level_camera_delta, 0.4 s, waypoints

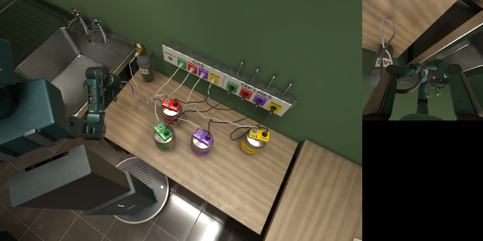R -415 1030 694, -26 84 47, -90 -39 20, 11, tips 0 -11 149, 17 10 150, -10 6 150. Base. Camera 1293, -2 91 41, 100 2 0

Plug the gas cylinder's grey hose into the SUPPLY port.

R530455537524537524530t499533474i457475456m540475455 B500500500
